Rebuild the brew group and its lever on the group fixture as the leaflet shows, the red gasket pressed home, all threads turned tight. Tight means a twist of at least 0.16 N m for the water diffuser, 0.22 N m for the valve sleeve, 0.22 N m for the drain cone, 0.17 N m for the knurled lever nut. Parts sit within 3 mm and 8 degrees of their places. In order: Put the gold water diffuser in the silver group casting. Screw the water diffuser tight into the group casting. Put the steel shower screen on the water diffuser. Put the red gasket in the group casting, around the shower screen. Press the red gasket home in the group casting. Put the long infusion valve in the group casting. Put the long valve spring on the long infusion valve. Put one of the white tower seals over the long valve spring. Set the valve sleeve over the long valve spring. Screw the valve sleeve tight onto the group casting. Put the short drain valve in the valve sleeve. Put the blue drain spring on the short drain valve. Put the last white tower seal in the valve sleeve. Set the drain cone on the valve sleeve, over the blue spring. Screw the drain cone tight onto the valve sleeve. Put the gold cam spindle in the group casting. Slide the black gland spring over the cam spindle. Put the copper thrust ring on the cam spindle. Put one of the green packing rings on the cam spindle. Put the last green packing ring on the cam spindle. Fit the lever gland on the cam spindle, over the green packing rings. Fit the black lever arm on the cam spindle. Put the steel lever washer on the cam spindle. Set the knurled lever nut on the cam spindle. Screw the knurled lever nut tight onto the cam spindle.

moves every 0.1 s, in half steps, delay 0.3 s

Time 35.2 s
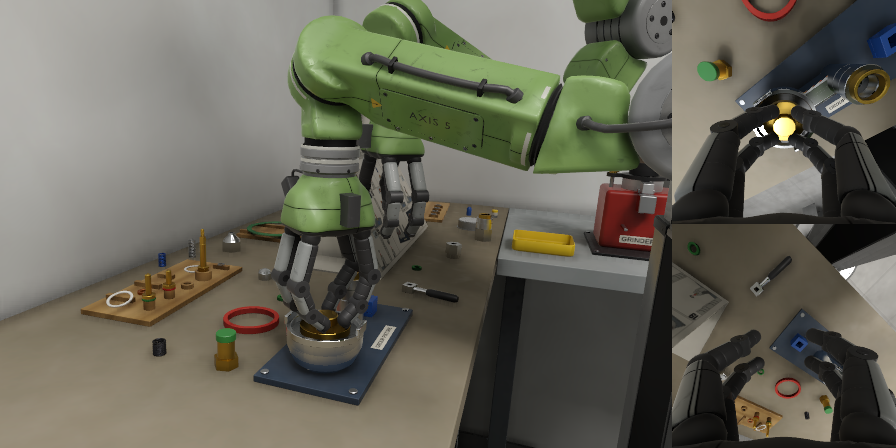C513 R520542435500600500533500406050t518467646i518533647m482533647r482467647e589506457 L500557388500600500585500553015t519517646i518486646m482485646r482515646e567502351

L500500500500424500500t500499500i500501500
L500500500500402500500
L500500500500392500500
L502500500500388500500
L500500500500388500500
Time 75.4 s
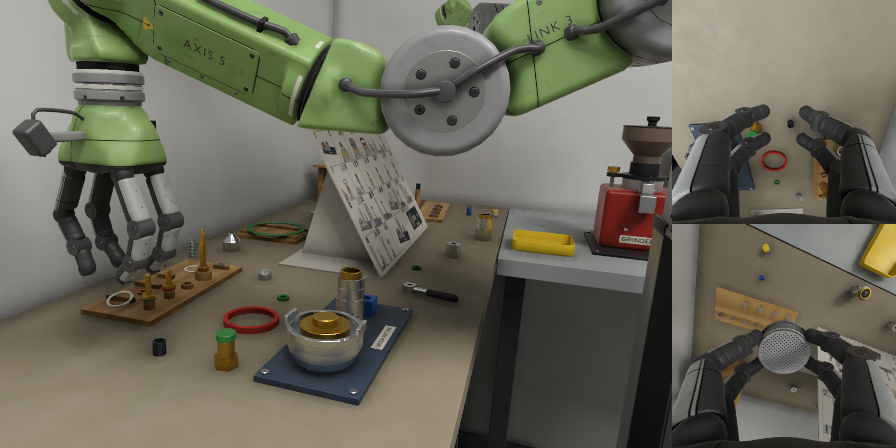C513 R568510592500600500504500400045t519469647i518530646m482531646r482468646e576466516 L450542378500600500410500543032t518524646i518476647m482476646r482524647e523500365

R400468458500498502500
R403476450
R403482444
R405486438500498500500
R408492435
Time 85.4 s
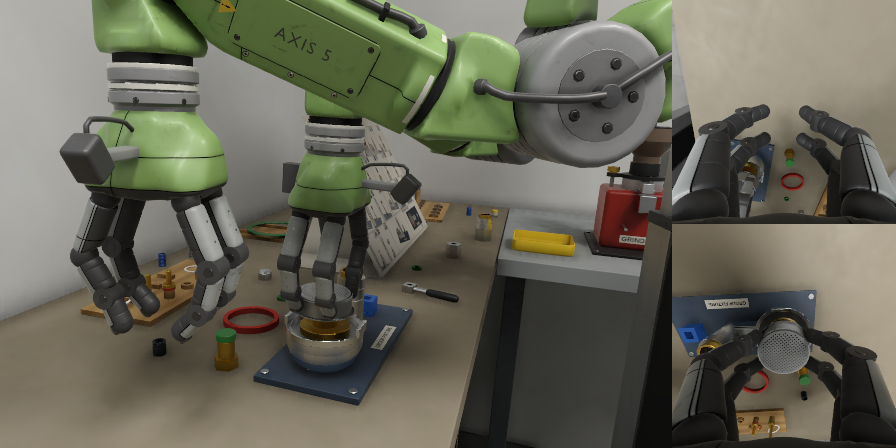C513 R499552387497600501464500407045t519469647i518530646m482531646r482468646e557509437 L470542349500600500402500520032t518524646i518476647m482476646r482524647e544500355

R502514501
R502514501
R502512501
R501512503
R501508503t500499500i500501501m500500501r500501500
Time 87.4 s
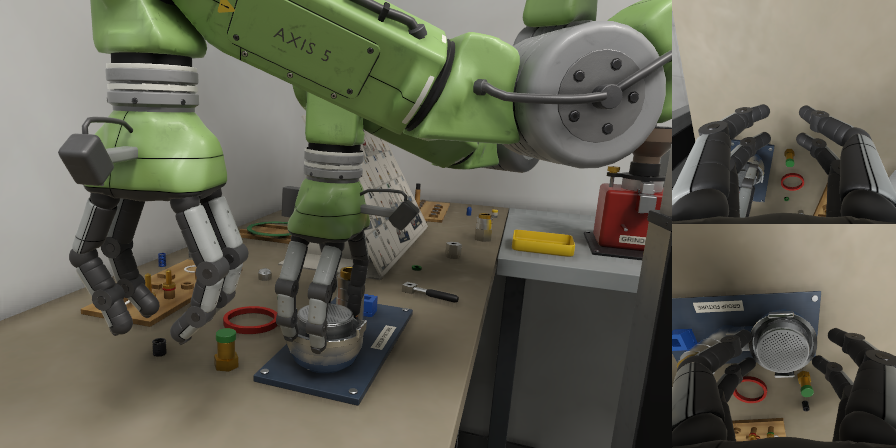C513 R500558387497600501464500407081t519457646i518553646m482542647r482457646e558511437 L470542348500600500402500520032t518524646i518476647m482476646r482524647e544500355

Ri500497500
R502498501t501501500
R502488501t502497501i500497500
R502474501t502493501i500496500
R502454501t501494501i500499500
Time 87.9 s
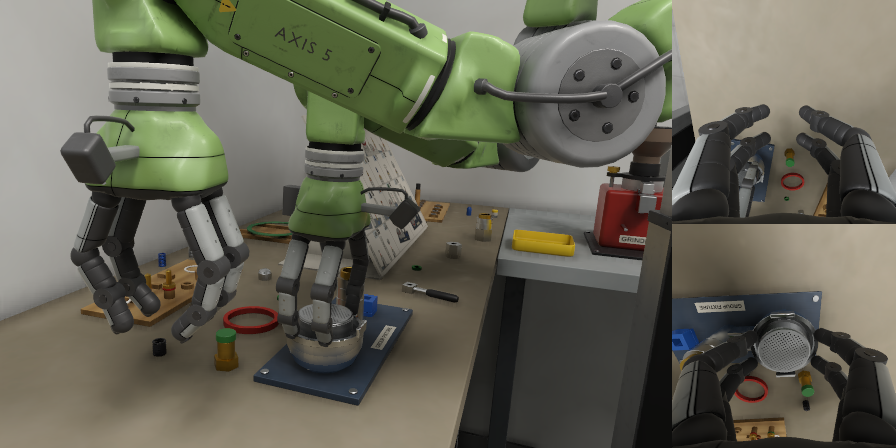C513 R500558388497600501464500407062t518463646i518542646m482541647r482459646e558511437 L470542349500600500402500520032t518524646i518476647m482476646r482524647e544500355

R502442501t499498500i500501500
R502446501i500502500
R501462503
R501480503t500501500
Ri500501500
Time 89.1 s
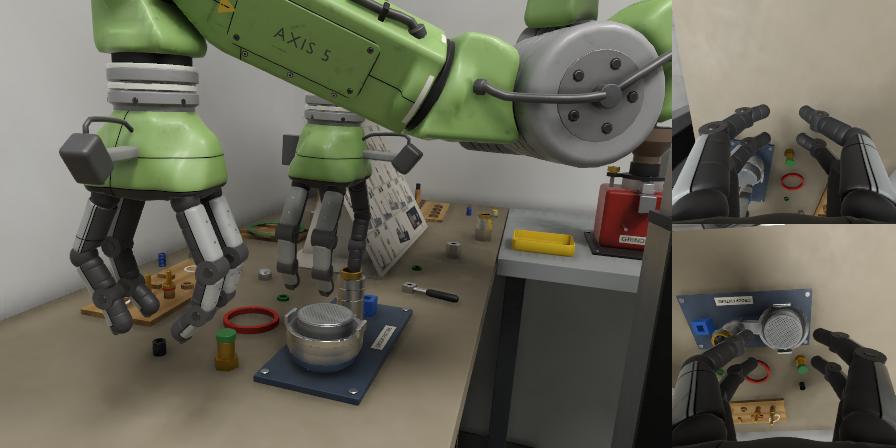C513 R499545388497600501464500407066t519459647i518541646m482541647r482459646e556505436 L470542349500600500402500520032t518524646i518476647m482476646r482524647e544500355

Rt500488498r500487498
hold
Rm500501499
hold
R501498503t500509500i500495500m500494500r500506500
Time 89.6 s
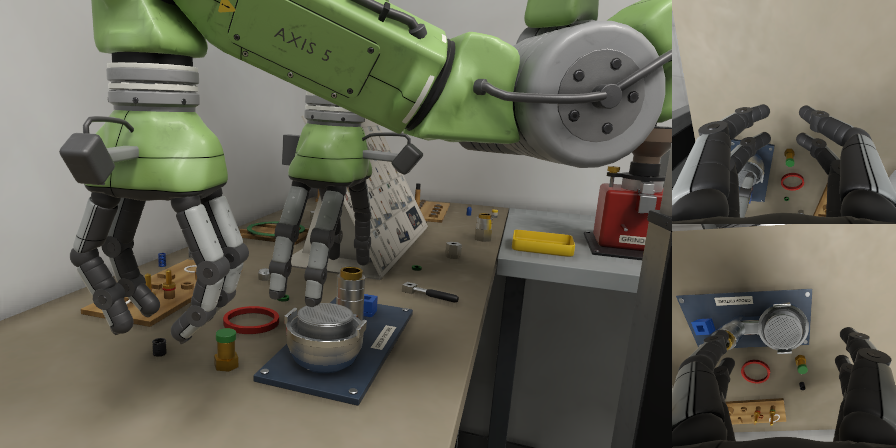C513 R499545388497600501464500407126t519428647i518573647m482573647r482428647e556505436 L470542349500600500402500520032t518524646i518476647m482476646r482524647e544500355

R498496506t500512500i500489500m500489500r500511500
R496496507t500510499i500489500m500489500r500511500
R494496506t500508499i500489499m500490499r500510499
R494496506t500506500i500489500m500489500r500511500
R496494507t500505500i500489500m500489500r500511500
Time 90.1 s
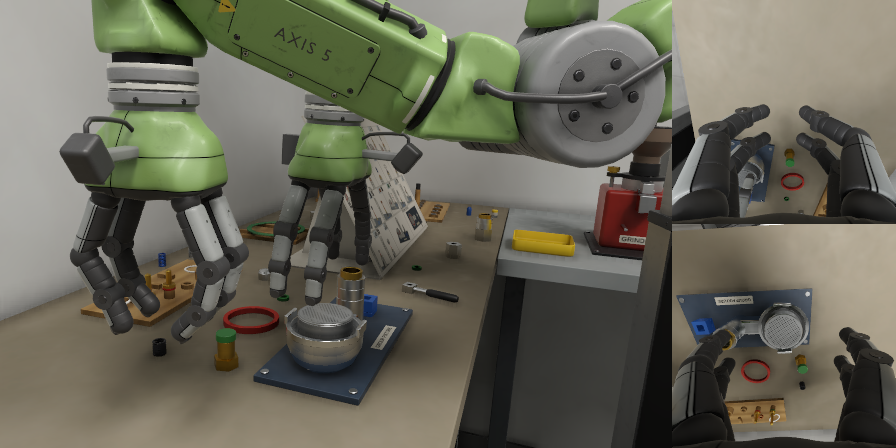C513 R499544388497600501464500407118t519434647i518568647m482567647r482432647e556505436 L470542349500600500402500520032t518524646i518476647m482476646r482524647e544500355

R493496510t500505500i500488500m500488500r500512500
R488500513500502500500t500506500i500489498m500489498r500511498
R484502516500504500500t500507500i500488493m500489493r500511493
R481502519500504500500t500508500i500488487m500488487r500512487
R481502519500504500500t500509497i500488486m500488486r500512486
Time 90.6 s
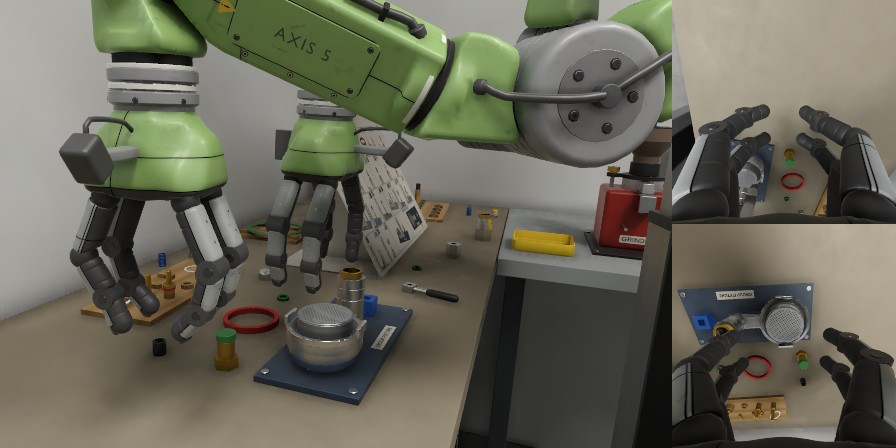C513 R497544389497600501464500407092t519444647i518552647m482552647r482448647e555504436 L470542349500600500402500520032t518524646i518476647m482476646r482524647e544500355

R479502519500504500500t500509493i500490491m500489491r500511491
R480502517500504500500t500509490i500490496m500490496r500511496
R479504519500506500500t500511487i500490499m500490499r500510499
R481506521500508500500t500511491i500495500m500495500r500505500
R481508521500510500500t500509495i500495500m500495500r500505500
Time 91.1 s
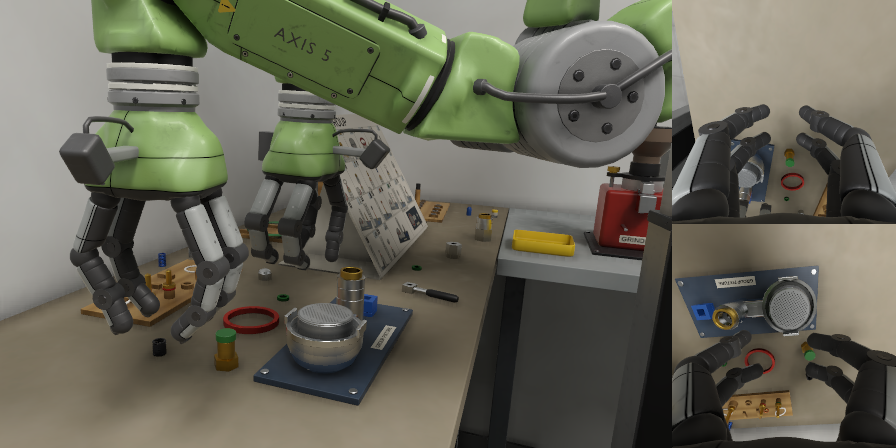C513 R492544394497600501461500408056t519458644i518530632m482530632r482470632e553504437 L470542349500600500402500520032t518524646i518476647m482476646r482524647e544500355

R479510521500510500500t500506498
R479510521500510500500t500505500i500497500m500497500
R479510521500512500500t500505500
R481512521498512499500t500504499i500498499m500497499r500503499
R481512521498510499500t500508497i500490495m500490495r500510495
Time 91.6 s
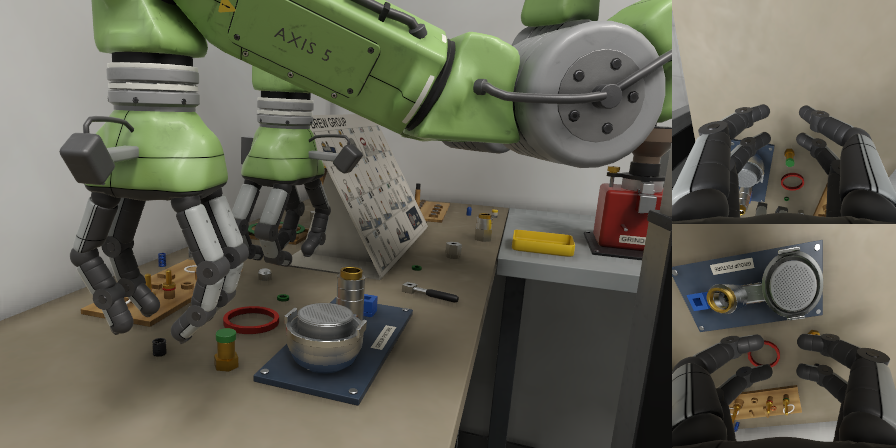C513 R486547398498600501454500411031t519474631i518521631m482520631r482480631e550505438 L470542349500600500402500520032t518524646i518476647m482476646r482524647e544500355

R481516519500508500500t500501500i500499500m500499500r500501500
R481516519500510500500t500501501i500503501m500503501r500497501
R484516518500510500500
R484516518500508500500m500503501r500497501
R484518518500508500500
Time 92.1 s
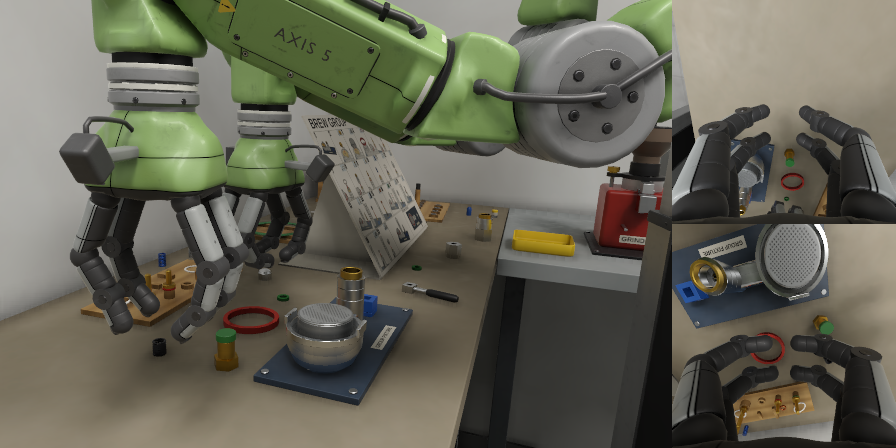C513 R480550403499600501446500416016t519482629i518514628m482514628r482486628e547506439 L470542349500600500402500520032t518524646i518476647m482476646r482524647e544500355

R484518516
R487518515500504500500
R488520513
R488520513
R488518511
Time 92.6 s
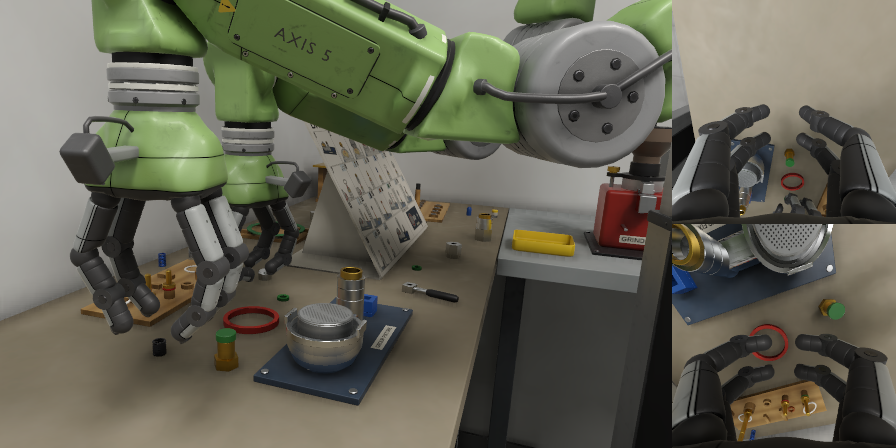C513 R476555408500600501440501420022t519481631i518519630m482519630r482481630e544507439 L470542349500600500402500520032t518524646i518476647m482476646r482524647e544500355

R490518512499502502500
R493516508
R496512505
R499510502
R501510503
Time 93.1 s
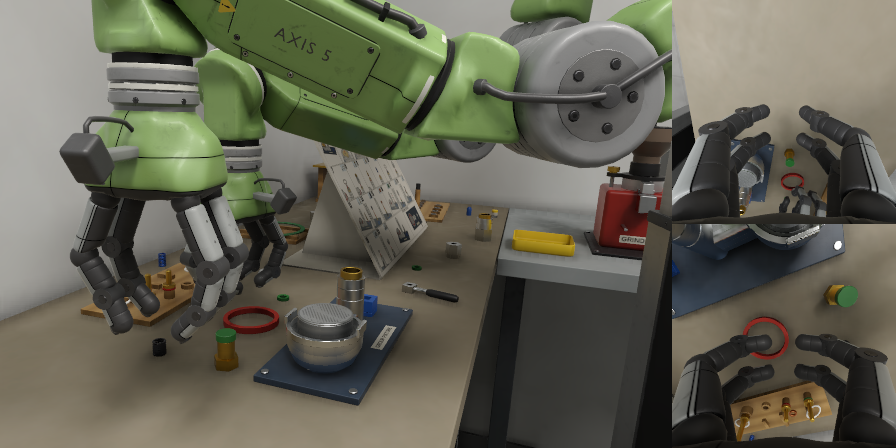C513 R472560410500600501439501421022t519481631i518519630m482519630r482481630e542509440 L470542349500600500402500520032t518524646i518476647m482476646r482524647e544500355

R501510503
R501510503
R502506501
R502502501
hold
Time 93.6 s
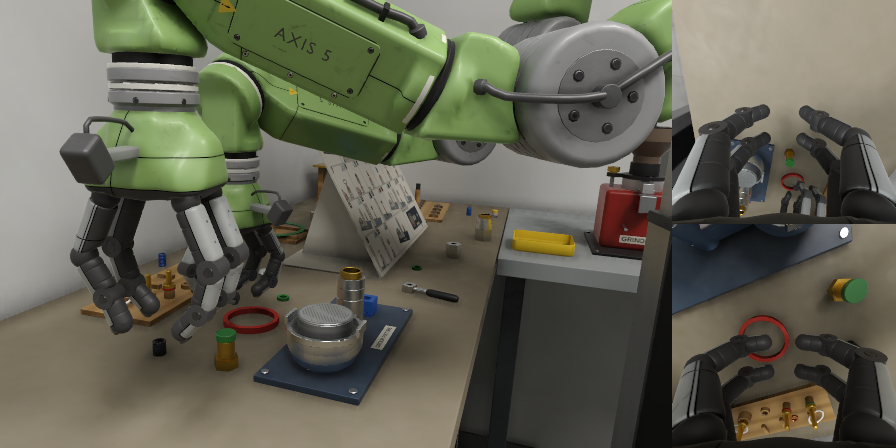C513 R471564411500600501439500421022t519481631i518519630m482519630r482481630e542510440 L470542349500600500402500520032t518524646i518476647m482476646r482524647e544500355

hold
R501508503
R501520504498500499500
R501532504
R501538504
R503534505
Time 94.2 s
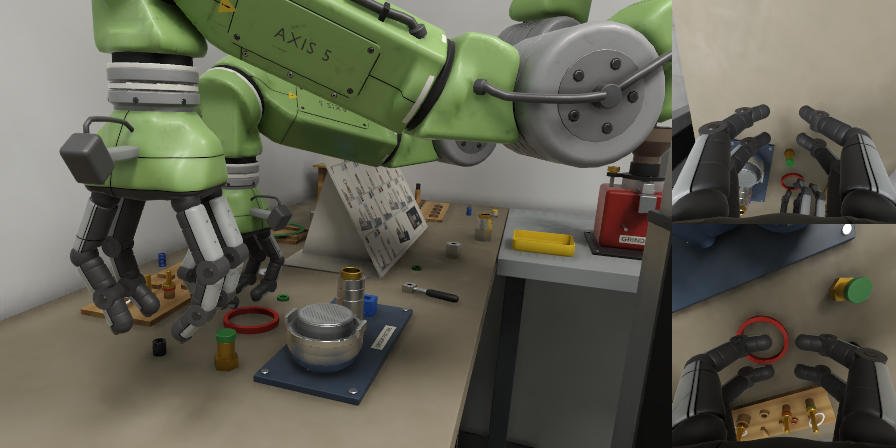C513 R471565411500600501439500421022t519481631i518519630m482519630r482481630e542510440 L470542349500600500402500520032t518524646i518476647m482476646r482524647e544500355

R501524503
R502518501
R502514501
R504508501
hold
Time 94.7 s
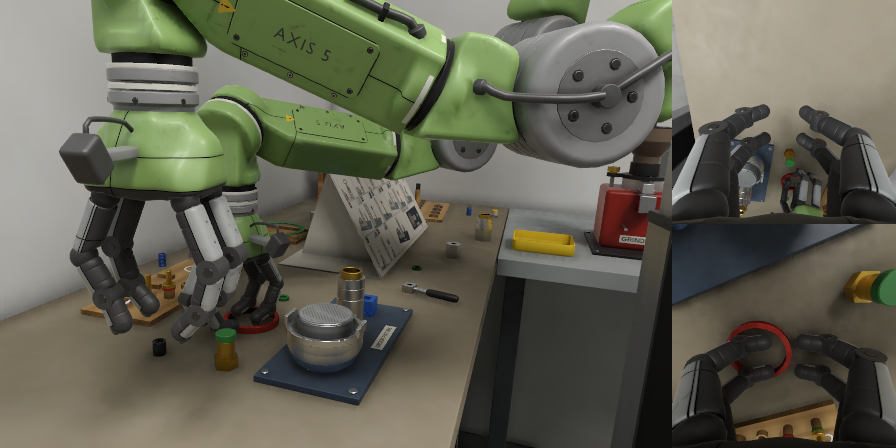C513 R471574412500600500439500421022t519481631i518519630m482519630r482481630e542512441 L470542349500600500402500520032t518524646i518476647m482476646r482524647e544500355

hold
Rt500503501i500498501m500498501r500502501
R503502503t500505500i500496500m500495500r500504500
Rt500505500i500495500r500505500
Ri500495500m500495500r500505500
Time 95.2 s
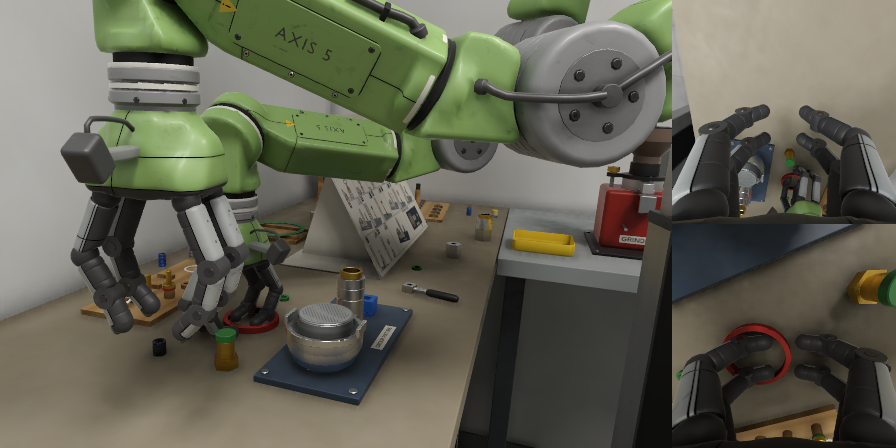C513 R471575412500600500439500421022t519481630i518519630m482519630r482481630e542512441 L470542349500600500402500520032t518524646i518476647m482476646r482524647e544500355

Rt500502500i500496500m500496500r500504500
Rt500502501i500496501m500496501r500504501
Rt500503500i500496500m500500501r500500501
R504502501t500499500i500499500m500499500
R504502501t500500499i500497498m500496498r500504498
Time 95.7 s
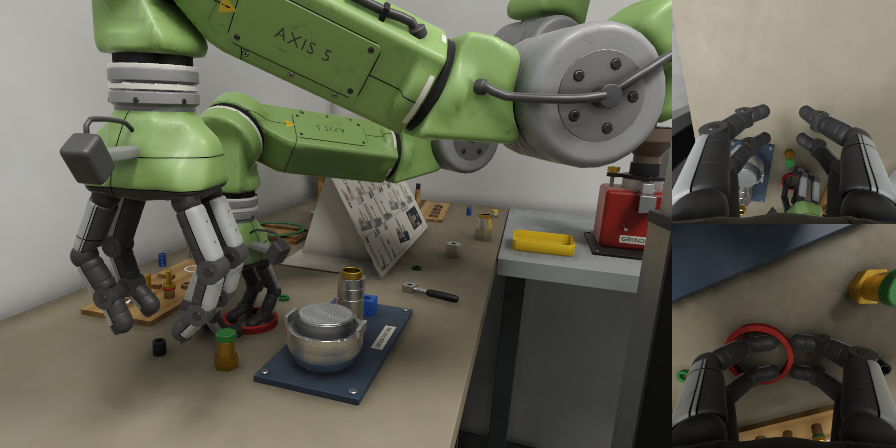C513 R471575412500600500439500421010t519487630i518513630m482512630r482487630e542512441 L470542349500600500402500520032t518524646i518476647m482476646r482524647e544500355

R504498501t500502498i500495497m500494497r500506497
R503492503m500495497
R501484503i500496498
R502478501m500496498r500504498
R502476501
R502478501
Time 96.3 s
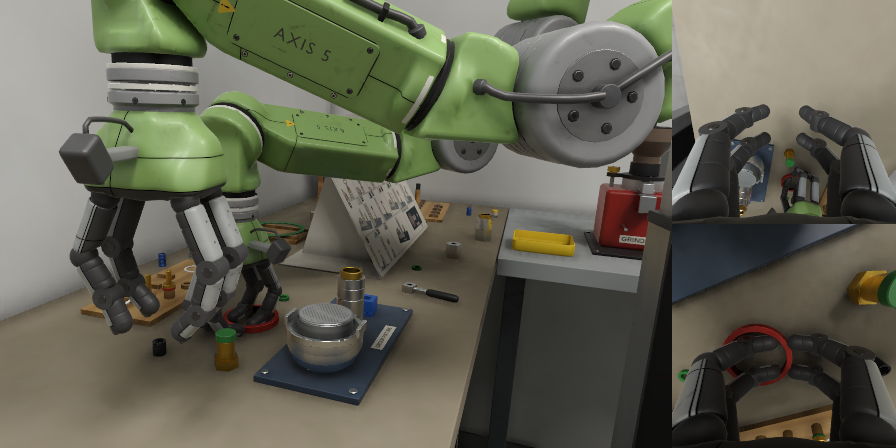C513 R471575412500600500439500421008t519487630i518511630m482511630r482488630e542512441 L470542349500600500402500520032t518524646i518476647m482476646r482524647e544500355

hold
hold
hold
R506484495500498500500
R512466489500496500500
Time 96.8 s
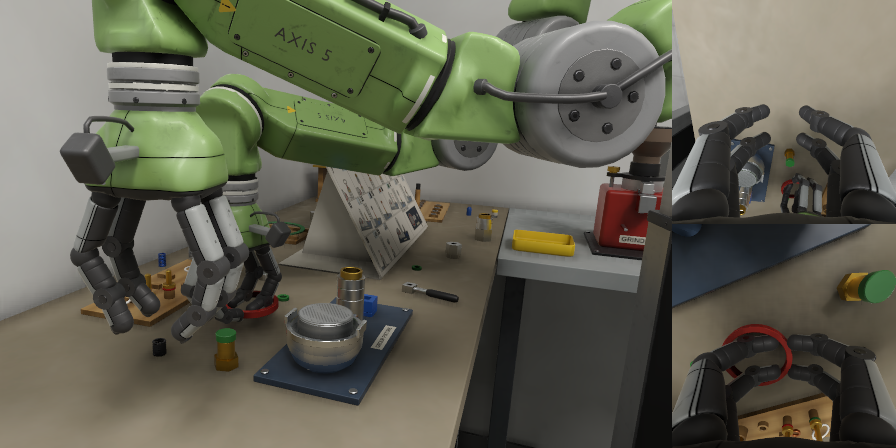C513 R471570412500600500439500421008t519487630i518511630m482511630r482488630e542511441 L470542349500600500402500520032t518524646i518476647m482476646r482524647e544500355

R521444473500490500500
R534434458498484499500e509480486
R548436442497478501500e519480485 Le498498499
R561450433497474501500
R571470426498474499500
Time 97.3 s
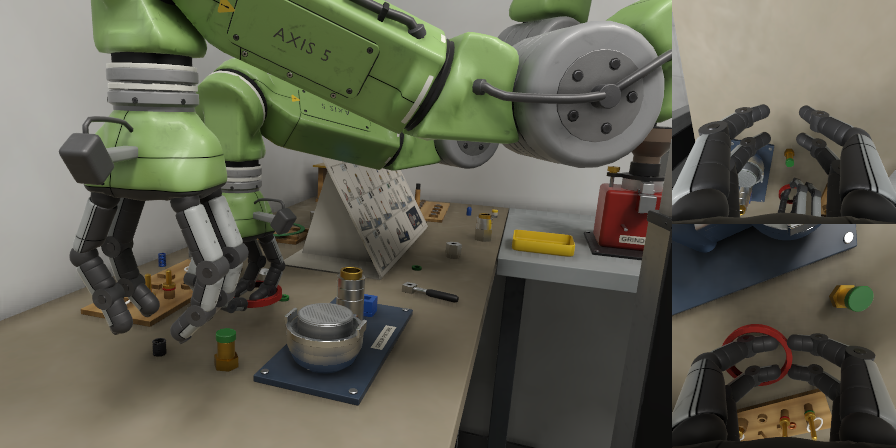C513 R472566410500600500440500420008t519487630i518511630m482511630r482488630e543510440 L470542349500600500402500520032t518524646i518476647m482476646r482524647e544500355

R574480425496476499500
R571490426496480499500
R565496432498486499500
R546510454498492499500
R526520477
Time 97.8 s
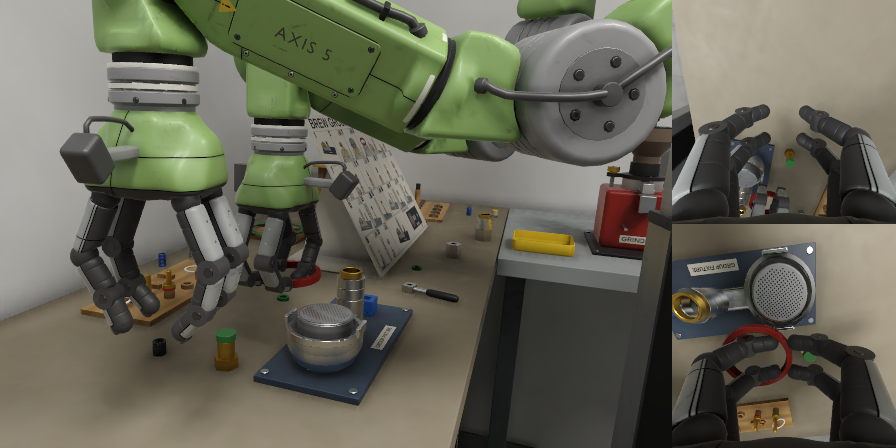C513 R488553391499600498460498408008t519487630i518511630m482511630r482488630e550508436 L470542349500600500402500520032t518524646i518476647m482476646r482524647e544500355

R509516492
R503504499
R501498503
hold
hold
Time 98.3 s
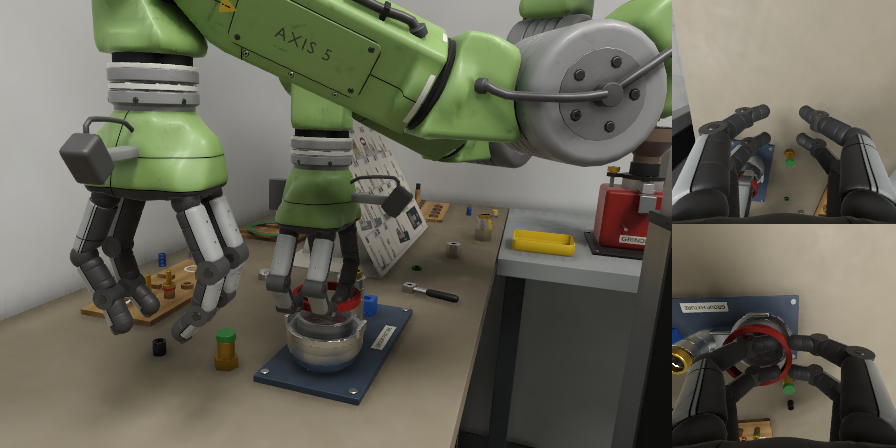C513 R498555381500600497466497406008t519487630i518511630m482511630r482488630e554509433 L470542348500600500402500520032t518524646i518476647m482476646r482524647e544500355

hold
hold
R501504503e496514499
R501510503e498516499
R503514503e500512500
R502512501e501502503
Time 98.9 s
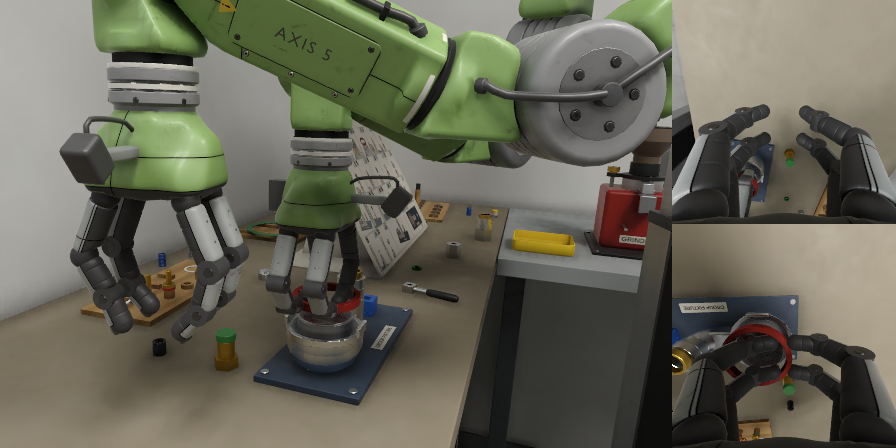C513 R498555381500600496466496406008t519487630i518511630m482511630r482488630e554509434 L470542349500600500402500520032t518524646i518476647m482476646r482524647e544500355

R503510503
hold
hold
R502498501
Rt500501499i500498499m500497498
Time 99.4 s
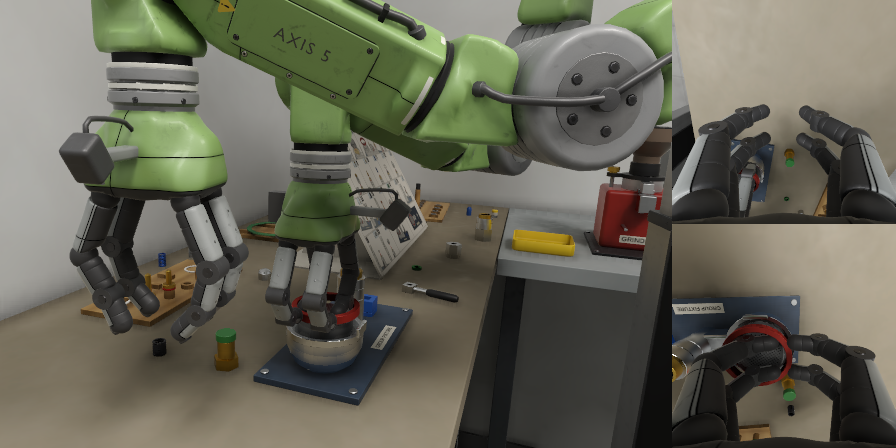C513 R498558381500600496466496406008t519487630i518511630m482511630r482488630e554512434 L470542349500600500402500520032t518524646i518476647m482476646r482524647e544500355

Ri500499500m500499500r500501500
Rt500499500i500501500m500501500r500499500
hold
Rt500498500i500502500m500502500r500498500
Rt500497500i500503500m500503500r500497500
Rt500494500i500507500m500507500r500493500
hold
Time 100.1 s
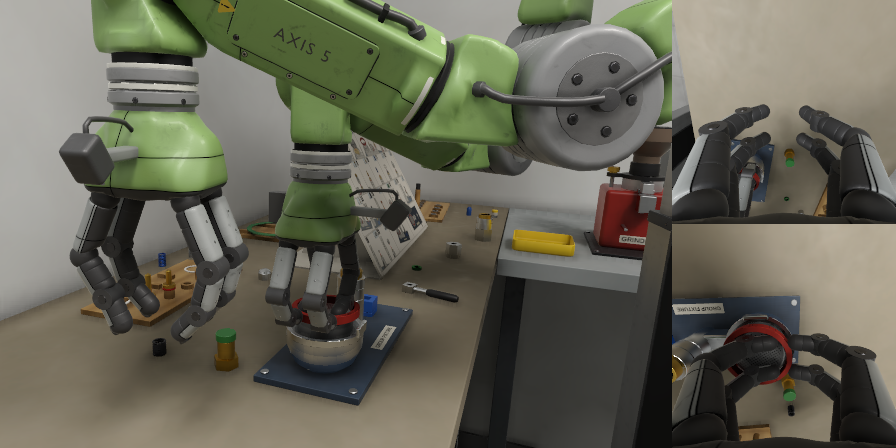C513 R498558381500600496466496406009t519487630i518512630m482512630r482487631e554512434 L470542349500600500402500520032t518524646i518476647m482476646r482524647e544500355

hold
Rm500502500
Ri500501500
hold
hold
